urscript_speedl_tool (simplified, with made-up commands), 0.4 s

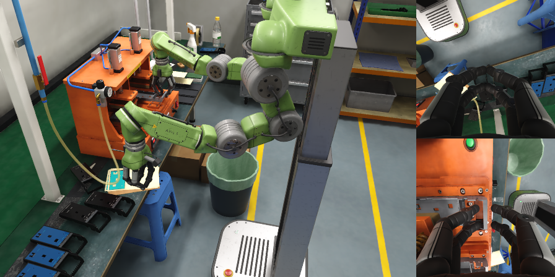R -200 829 1534, 2 100 -1, 97 -2 -22, 20, tips 18 -18 147, 18 18 146, -18 18 147, -18 -17 146. L -207 793 847, 0 100 0, -55 0 -84, 0, tips 18 8 146, 18 -5 146, -18 -6 146, -18 7 146. Base. Camera 1010, 1 58 81, 100 -2 0

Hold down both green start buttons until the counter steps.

right: speedl(in_tool([0.000, 0.002, -0.029, 0.00, 0.00, 0.00]), a=5)
right: rq_move(216)
right: set_thumb([0.000, 0.000, 0.000])
right: set_index([0.000, 0.000, 0.000])
right: set_middle([0.000, 0.000, 0.000])
right: set_ring([0.000, 0.000, 0.000])
left: speedl(in_tool([0.000, 0.000, 0.000, 0.00, 0.00, 0.00]), a=5)
left: rq_move(255)
left: set_thumb([0.000, 0.000, 0.000])
left: set_index([0.000, 0.000, 0.000])
left: set_middle([0.000, 0.000, 0.000])
left: set_ring([0.000, 0.000, 0.000])
set_base([0.000, 0.000, 0.000])
